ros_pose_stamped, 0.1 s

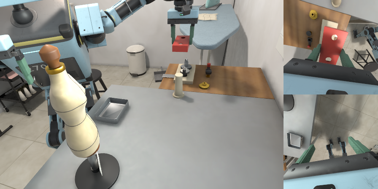R 498 5 192, 0 0 -100, 0 -100 0, 110. L 321 598 159, -1 -1 -100, -52 -86 1, 59. Base. Camera 1003 292 410, -82 14 -56, 23 97 -10
right_pose: {position: {x: 0.4984, y: 0.0045, z: 0.1920}, orientation: {x: -1.000, y: 0.000, z: 0.000, w: 0.000}}
right_gripper: {position: 0.1100}
left_pose: {position: {x: 0.3205, y: 0.5982, z: 0.1588}, orientation: {x: 0.963, y: -0.268, z: -0.003, w: 0.004}}
left_gripper: {position: 0.0589}
base: {forward: 0.0000, left: 0.0000, turn_left: 0.000}

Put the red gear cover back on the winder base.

right_pose: {position: {x: 0.4986, y: 0.0047, z: 0.1919}, orientation: {x: -1.000, y: 0.000, z: 0.000, w: 0.000}}
left_pose: {position: {x: 0.3259, y: 0.6069, z: 0.1321}, orientation: {x: 0.964, y: -0.268, z: -0.002, w: 0.004}}
left_gripper: {position: 0.0542}
base: {forward: 0.0000, left: 0.0001, turn_left: 0.000}
